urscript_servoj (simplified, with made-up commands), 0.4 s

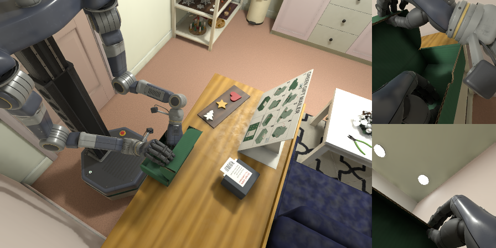R joints -24 2 -5 72 -151 -59 145, 537 -67 191, 100 -4 -3, 3 0 100, 0, tips 16 40 124, 21 53 125, 6 53 124, -12 52 120, -28 51 110. L joints -30 16 31 80 36 -78 -51, 455 22 17, -15 -26 -95, -61 78 -12, 10, tips 17 -37 123, 21 -63 125, 4 -60 123, -12 -62 119, -27 -67 110. Torso joints 611. Base. Camera 721 -341 933, -23 49 -84, 88 48 3
right: servoj([-0.4168, 0.0302, -0.0885, 1.2501, -2.6295, -1.0355, 2.5289])
right: rq_move(255)
right: set_thumb([0.016, 0.040, 0.124])
right: set_index([0.021, 0.053, 0.125])
right: set_middle([0.006, 0.053, 0.124])
right: set_ring([-0.012, 0.052, 0.120])
right: set_little([-0.028, 0.051, 0.110])
left: servoj([-0.5219, 0.2755, 0.5376, 1.3950, 0.6273, -1.3689, -0.8942])
left: rq_move(228)
left: set_thumb([0.017, -0.037, 0.123])
left: set_index([0.021, -0.063, 0.125])
left: set_middle([0.004, -0.060, 0.123])
left: set_ring([-0.012, -0.062, 0.119])
left: set_little([-0.027, -0.067, 0.110])
set_torso([0.611])
set_base([0.000, 0.000, 0.0000])

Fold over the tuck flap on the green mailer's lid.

right: servoj([-0.4193, 0.0341, -0.0898, 1.2625, -2.5970, -1.0050, 2.5058])
right: set_thumb([0.019, 0.065, 0.112])
right: set_index([0.019, 0.040, 0.119])
right: set_middle([0.004, 0.045, 0.121])
right: set_ring([-0.012, 0.049, 0.119])
left: servoj([-0.5185, 0.2754, 0.5395, 1.3556, 0.6199, -1.3656, -0.9016])
left: rq_move(209)
left: set_thumb([0.016, -0.031, 0.124])
left: set_middle([0.004, -0.064, 0.125])
left: set_ring([-0.013, -0.065, 0.121])
left: set_little([-0.028, -0.066, 0.110])
set_torso([0.610])
set_base([0.000, 0.000, 0.0004])
